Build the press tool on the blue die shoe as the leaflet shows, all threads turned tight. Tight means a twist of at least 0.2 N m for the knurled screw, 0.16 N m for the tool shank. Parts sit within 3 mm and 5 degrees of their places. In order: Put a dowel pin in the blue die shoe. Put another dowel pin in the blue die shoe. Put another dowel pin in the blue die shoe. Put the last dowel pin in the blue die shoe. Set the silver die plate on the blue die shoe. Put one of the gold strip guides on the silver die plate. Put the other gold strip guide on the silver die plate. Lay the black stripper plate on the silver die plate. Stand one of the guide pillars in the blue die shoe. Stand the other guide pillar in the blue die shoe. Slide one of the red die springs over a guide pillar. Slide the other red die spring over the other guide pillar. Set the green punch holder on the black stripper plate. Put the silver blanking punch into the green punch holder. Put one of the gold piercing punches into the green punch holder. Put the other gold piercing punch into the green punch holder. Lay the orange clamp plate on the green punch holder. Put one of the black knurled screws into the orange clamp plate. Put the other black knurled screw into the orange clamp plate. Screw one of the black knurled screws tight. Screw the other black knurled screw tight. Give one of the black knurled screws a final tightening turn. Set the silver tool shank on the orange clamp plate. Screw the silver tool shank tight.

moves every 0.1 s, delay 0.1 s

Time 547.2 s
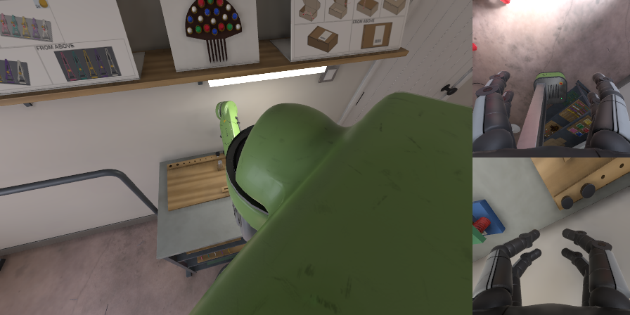C552 R492673419509595530404500528035t518475647i518526647m482525647r482474647e504625327 L425649106500600500418500557126t518574647i518426647m482426647r482574647e456611172 E440552

R480531495502514499500
R487533496502510500500
R494526497
R499515499
R501506499
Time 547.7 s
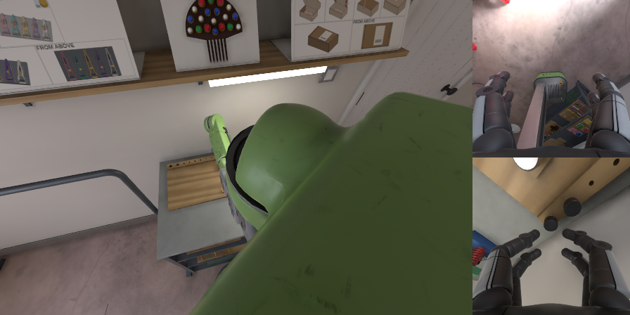C552 R484688417516594530411500545035t518475647i518526647m482525647r482474647e498627325 L425649106500600500418500557126t518574647i518426647m482426647r482574647e456611172 E440552

R501502499500500500500
hold
hold
hold
hold
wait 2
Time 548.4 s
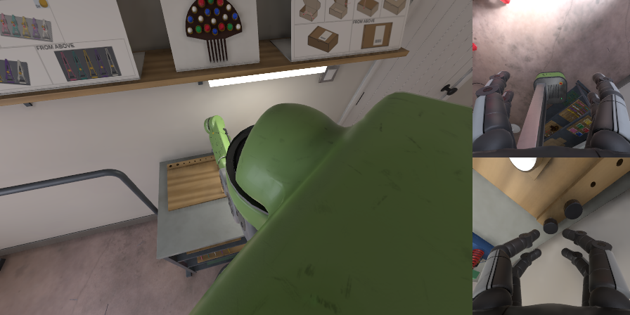C552 R484689417516594530411500545035t518475647i518526647m482525647r482474647e498627325 L425649106500600500418500557126t518574647i518426647m482426647r482574647e456611172 E440552

hold
hold
hold
R502500500
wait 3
R501504499
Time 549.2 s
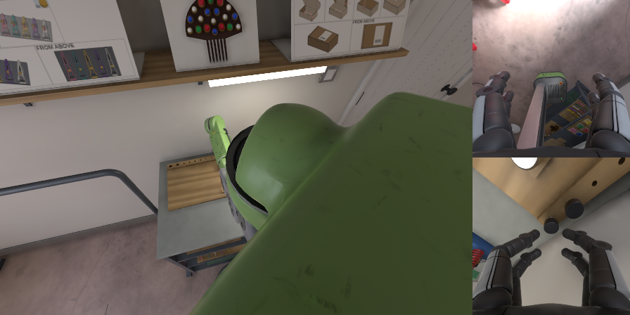C552 R484689418516594530411500545035t518475647i518526647m482525647r482474647e498627325 L425649106500600500418500557126t518574647i518426647m482426647r482574647e456611172 E440552

R501508499
R501510499
R501509499
R501506499
hold
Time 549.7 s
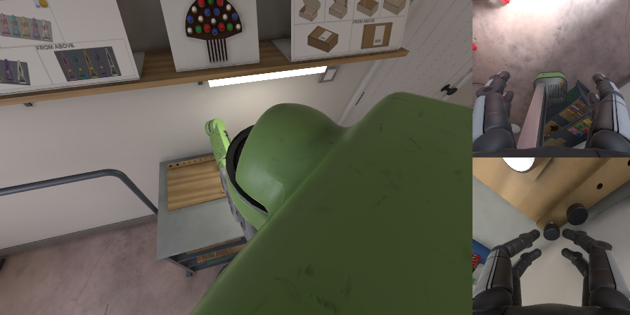C552 R485694418516594530411500545035t518475647i518526647m482525647r482474647e498628326 L425649106500600500418500557126t518574647i518426647m482426647r482574647e456611172 E440552

hold
Rt500504500i500497500m500497500r500503500
Rt500509500i500491500m500491500r500509500
Rt500513500i500488500m500488500r500513500
Rt500508500i500488500m500488500r500512500
Rt500504498i500494498m500495498r500505498
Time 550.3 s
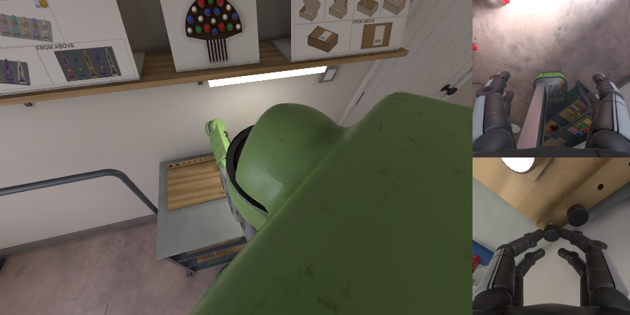C552 R484694418516594530411500545022t518483648i518520648m482517647r482483647e498628326 L425649106500600500418500557126t518574647i518426647m482426647r482574647e456611172 E440552

Rt500508495i500486493m500491495r500509495
Rt500514493i500479490m500486492r500514492
Ri500480491m500488494r500512494
Rt500516494i500479492m500491496r500509496
R500497500
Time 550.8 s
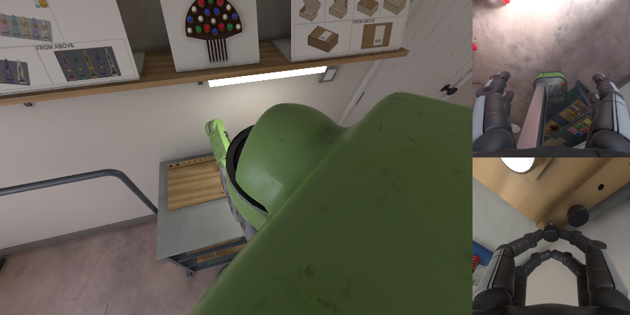C552 R485694417516594530411500545020t518483646i518518646m482506642r482494642e498628325 L425649106500600500418500557126t518574647i518426647m482426647r482574647e456611172 E440552

R500495499
R501491499
R501488499
R501486500
R500488499
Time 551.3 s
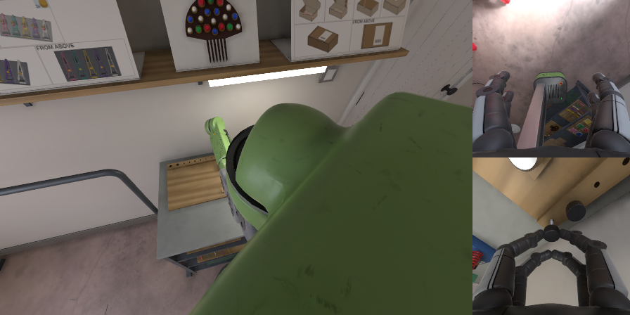C552 R485691418516594530411500545019t518483646i518519647m482506642r482494642e498628325 L425649106500600500418500557126t518574647i518426647m482426647r482574647e456611172 E440552

R500492499
hold
hold
hold
R508493496
R516485491501499500500
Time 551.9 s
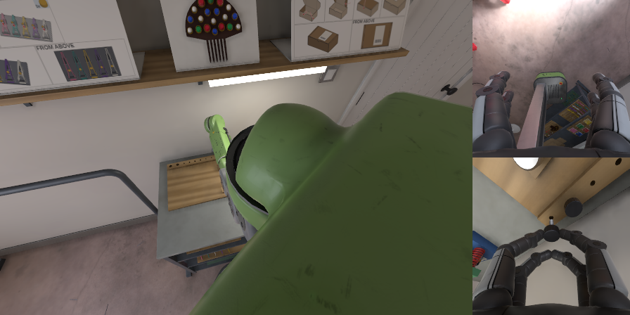C552 R484688417516594530411500545019t518483646i518519647m482506642r482494642e498627325 L425649106500600500418500557126t518574647i518426647m482426647r482574647e456611172 E440552

R527481483500497500500
R537481476500496500500
R544481473500495500500
R546482472500495500500
R546483474499495500500
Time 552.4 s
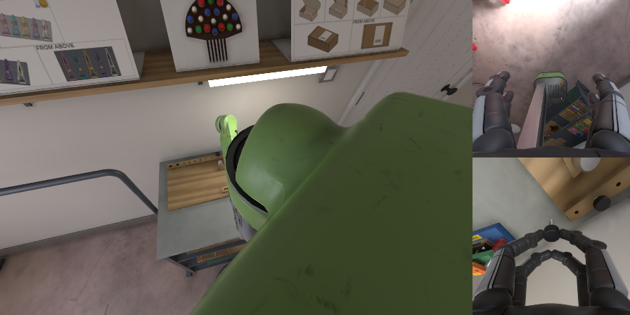C552 R500679408513594532408499540019t518483646i518519647m482506642r482494642e506633314 L425649106500600500418500557126t518574647i518426647m482426647r482574647e456611172 E440552

R547484476499495499500
R550484482499495499500
R551484487499494499500
R553483494499494500500
R553482500500494500500
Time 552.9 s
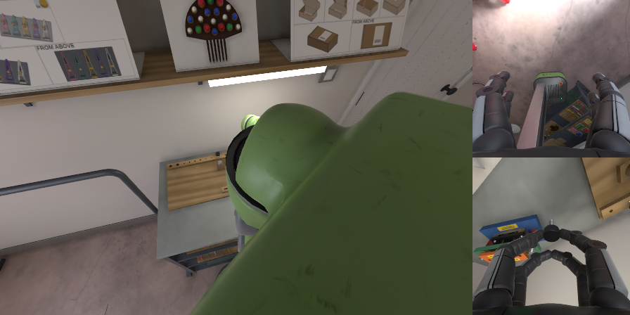C551 R525670398510594533405500530019t518483646i518519647m482506642r482494642e515636304 L425649106500600500418500557126t518574647i518426647m482426647r482574647e456611172 E440552

R553482507500495499500
R551483513499495499500
R550484518499495499500
R549486521500495499500
R548490522500495500500
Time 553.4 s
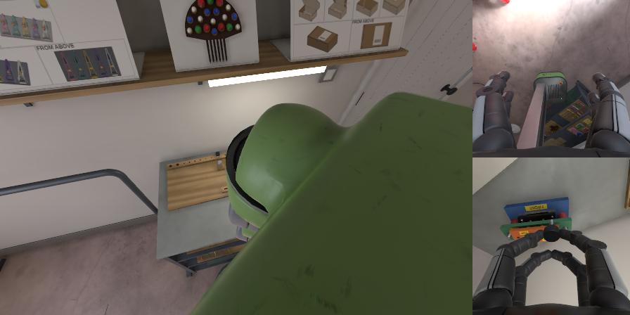C551 R552661402507594533402500520019t518483646i518519647m482506642r482494642e525630314 L425649106500600500418500557126t518574647i518426647m482426647r482574647e455611172 E440552

R547496522500495500500
R539507518501496499500
R528516512501497499500
R515516506
R504510502
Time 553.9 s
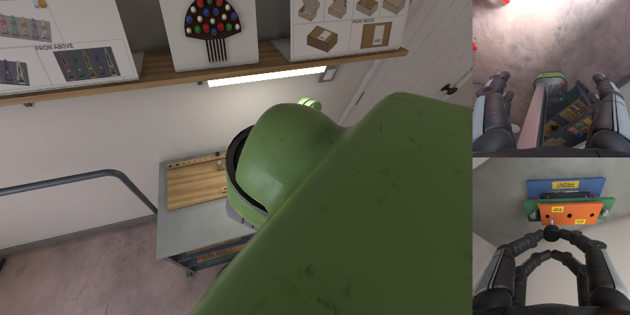C552 R574663413504594533401500511019t518483646i518519647m482506642r482494642e537621325 L425649106500600500418500557126t518574647i518426647m482426647r482574647e455611172 E440552

R499506500
hold
hold
hold
R500500499
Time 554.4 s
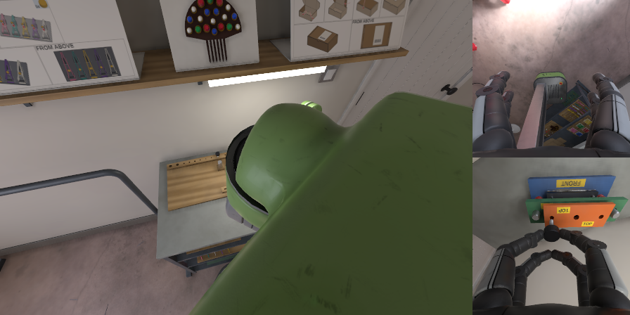C552 R575666414504594534401500511019t518483646i518519647m482506642r482494642e538622325 L425649106500600500418500557126t518574647i518426647m482426647r482574647e455611172 E440552

hold
hold
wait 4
R499498499
hold
hold
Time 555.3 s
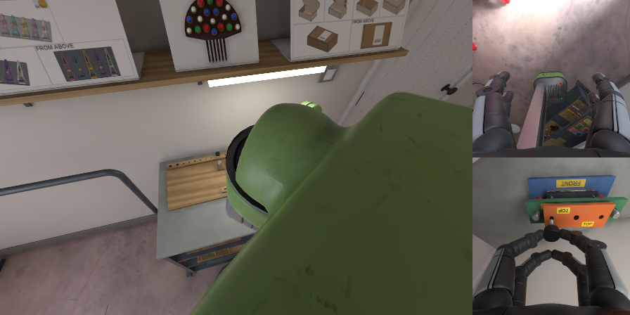C552 R575666413504594534401500511019t518483646i518519647m482506642r482494642e538622325 L425649106500600500418500557126t518574647i518426647m482426647r482574647e455611172 E440552

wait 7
R500501499
R500503499500500501500
R500503499
R500502499t500514495i500478491
R499502498
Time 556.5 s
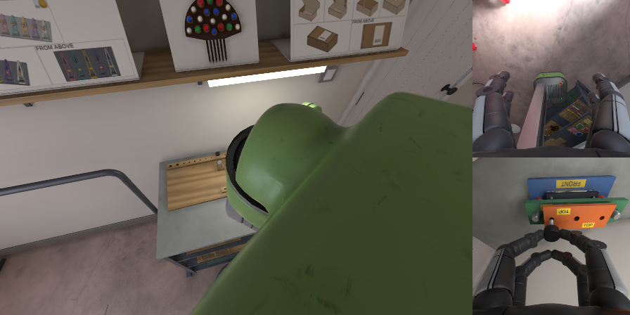C552 R575667413503594534401500511019t518483646i518519647m482506642r482494642e538622325 L425649106500600500418500557126t518574647i518426647m482426647r482574647e455611172 E440552

R499502499
R499502499
hold
hold
hold
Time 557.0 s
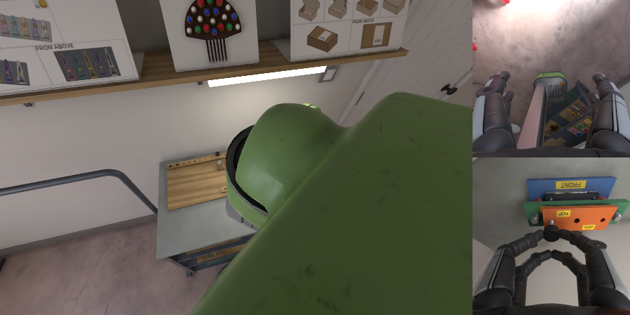C552 R575669413503594534401499511020t518483647i518519647m482506642r482494642e538622325 L425649106500600500418500557126t518574647i518426647m482426647r482574647e455611172 E440552

R500500499
hold
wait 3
R500502500
R500504500
R500505499
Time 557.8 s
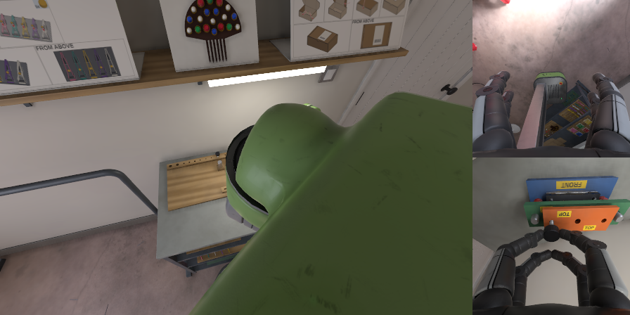C552 R575670413503594534401499511020t518483647i518519647m482506642r482494642e538622325 L425649106500600500418500557126t518574647i518426647m482426647r482574647e455611172 E440552

R500504499
R500504499
R499504499
R499504499
R499504499
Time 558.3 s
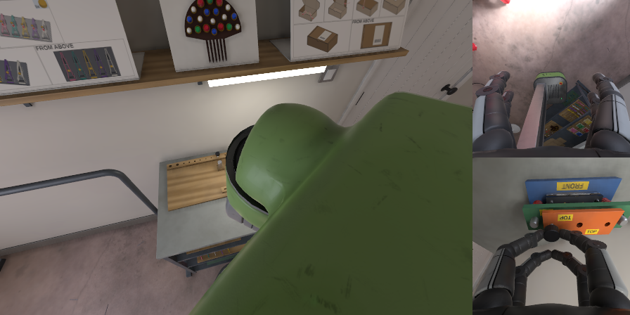C552 R575673413503594534401499511020t518483647i518519647m482506642r482494642e538623325 L425649106500600500418500557126t518574647i518426647m482426647r482574647e455611172 E440552

R500504499
R500503499
R500501499
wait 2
Rt500507497i500489496m500496498r500504498
Rt501500500i500499500m500499500r500501500
Rt500499500i500501500m500501500r500499500
Rt500498500i500501500m500502500r500498500
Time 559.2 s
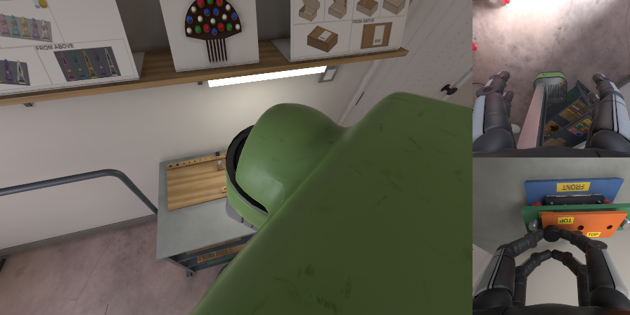C552 R575674413503594534401500511022t519482647i518521647m482507643r482493643e538623324 L425649106500600500418500557126t518574647i518426647m482426647r482574647e455611172 E440552

Rt500498500i500502500m500502500r500498500
Rt500497500i500502500m500503500r500497500
Rt500493500i500507499m500512502r500488502
Rm500514503r500486503
Ri500503499m500513503r500487503
Rm500508502r500492502
R500497500i500498500m500505501r500495501
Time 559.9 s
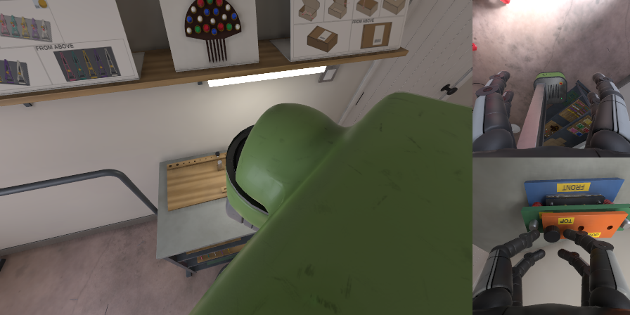C552 R575674413503594534401499511037t518474647i518527646m482520645r482480645e538623324 L425649106500600500418500557126t518574647i518426647m482426647r482574647e455611172 E440552

R500492500m500503501r500497501
R499488499
R499487499
R499490499
R500494500
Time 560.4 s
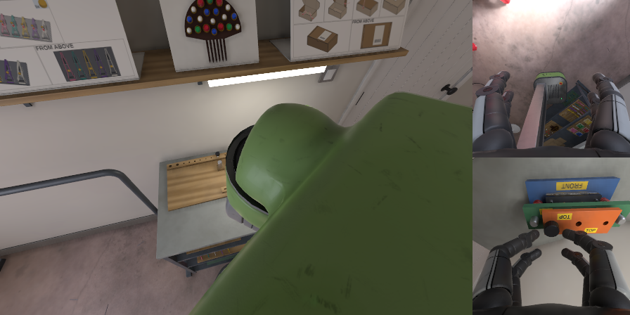C552 R575671413503594534401499511035t518474647i518525646m482525646r482475647e538623325 L425649106500600500418500557126t518574647i518426647m482426647r482574647e455611172 E440552

hold
hold
hold
R499489499
R495477498
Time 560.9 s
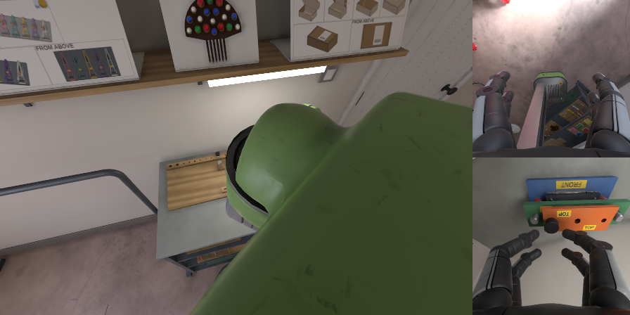C552 R575669413503594533401499511035t518474647i518525646m482525646r482475647e538622325 L425649106500600500418500557126t518574647i518426647m482426647r482574647e455611172 E440552

R484468496500498500500
R472465493500496500500
R460472490500495500500
R451483489500494500500
R446494488499494500500
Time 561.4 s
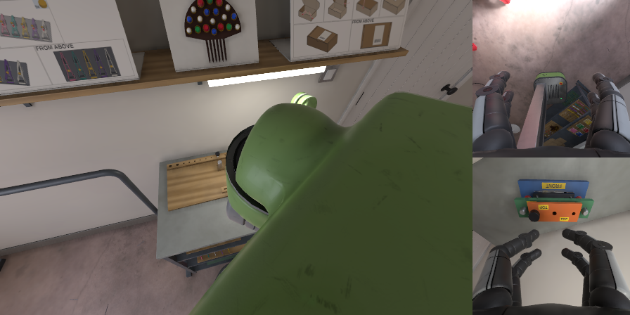C551 R562654410502594535400500506035t518474647i518525646m482525646r482475647e534622323 L425649106500600500418500557126t518574647i518426647m482426647r482574647e455611172 E440552

R445501488499494500500
R445505490500493501500
R445507492500493501500
R445507495499494501500
R445507497499494500500
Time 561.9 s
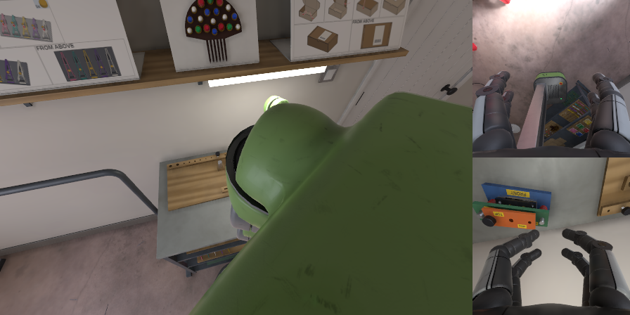C551 R533655405498594534400500494035t518474647i518525646m482525646r482475647e522628316 L425649106500600500418500557126t518574647i518426647m482426647r482574647e455611172 E440552

R445506500500493500500
R446506503500493501500
R446506507500493501500
R447507509500494501500
R448508511500494501500
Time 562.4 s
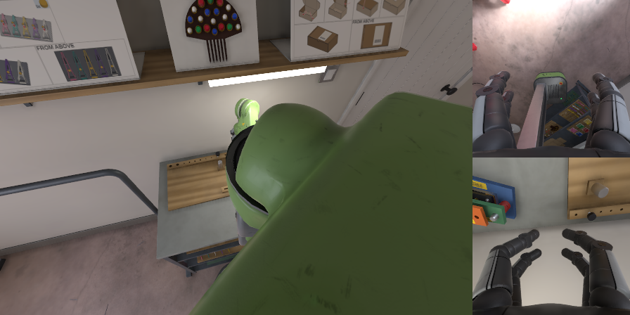C551 R503659407495594533402500483035t518474647i518525646m482525646r482475647e512630315 L425649106500600500418500557126t518574647i518426647m482426647r482574647e456611172 E440552

R449510512501494501500
R451517512501494500500
R455526511501494500500
R463536509501495501500
R473542506501497501500
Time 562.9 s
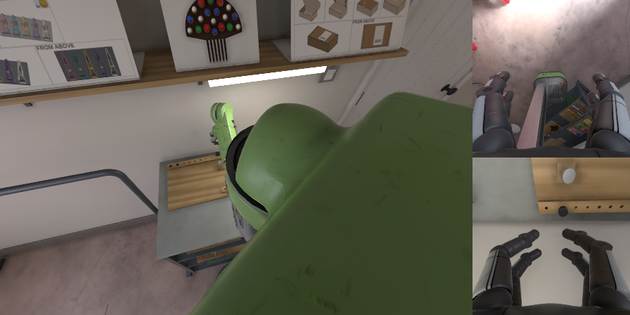C552 R477669413491594533404501472035t518474647i518525646m482525646r482475647e503628320 L425649106500600500418500557126t518574647i518426647m482426647r482574647e456611172 E440552

R484543504501498501500
R492538502
R498526500
R501514499
R502506500
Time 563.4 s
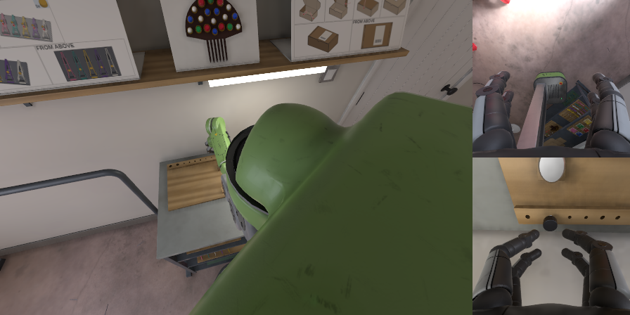C552 R470688415490594533405500470035t518474647i518525646m482525646r482475647e500630321 L425649106500600500418500557126t518574647i518426647m482426647r482574647e456611172 E440552

R502503499
hold
hold
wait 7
R502499500
hold
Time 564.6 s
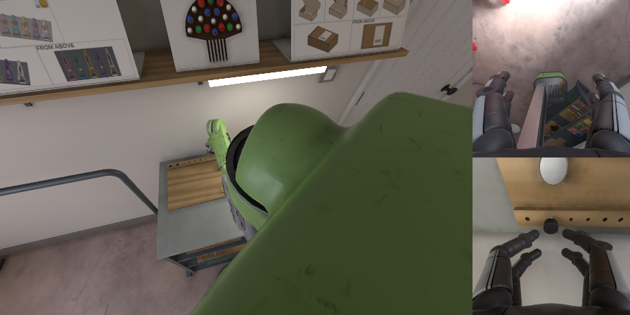C552 R470689415490594533405500470035t518474647i518525646m482525646r482475647e500630321 L425649106500600500418500557126t518574647i518426647m482426647r482574647e456611172 E440552

hold
hold
R501504499
R501508499
R501510499
R500509500500499500500
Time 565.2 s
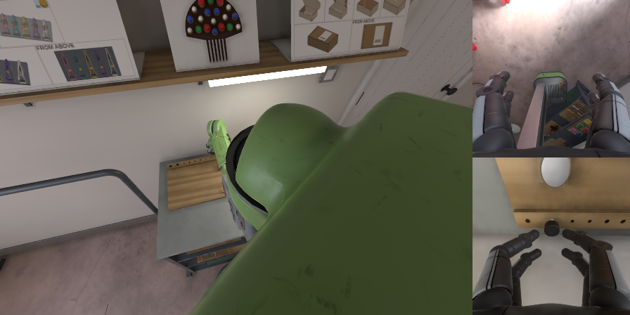C551 R471691415490594533405500470035t518474647i518525646m482525646r482475647e500631321 L425649106500600500418500557126t518574647i518426647m482426647r482574647e456611172 E440552

hold
R501501499
hold
Rt500506500i500495501m500495500r500506500
Rt500512500i500490501m500489500r500511500
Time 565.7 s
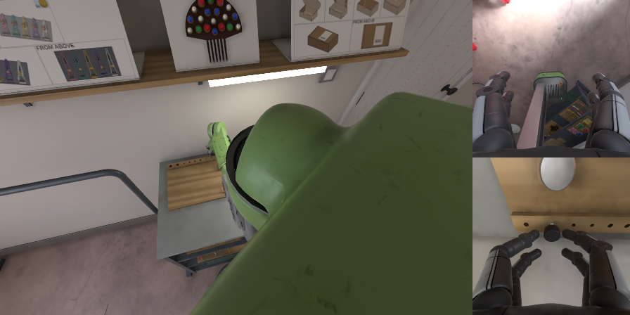C552 R471694415490594533405500469035t518474647i518525646m482525646r482475647e500631321 L425649106500600500418500557126t518574647i518426647m482426647r482574647e456611172 E440552

Rt500513500i500489500m500488500r500512500
Rt500503500i500494500m500494500r500505500
Rt500504497i500491496m500495497r500505497
Rt500509495i500483493m500490495r500511495
Rt500514493i500479490m500486492r500515492
